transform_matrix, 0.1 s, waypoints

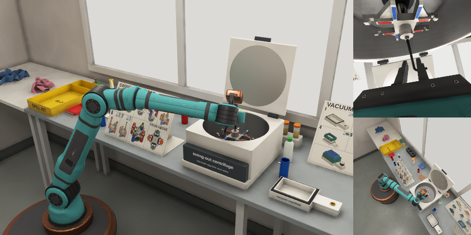R 671 -613 1047, 79 41 -46, -46 89 0, 22. Base. Camera -511 -1527 1773, 60 67 -44, 73 -68 -3
matrix: -0.411 -0.461 0.786 0.671 -0.209 0.887 0.411 -0.613 -0.887 0.005 -0.461 1.047; gripper: 0.022
base: 0.000 0.000 0.000

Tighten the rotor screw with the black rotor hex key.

matrix: -0.497 -0.362 0.788 0.637 -0.188 0.932 0.310 -0.632 -0.847 0.006 -0.532 1.072
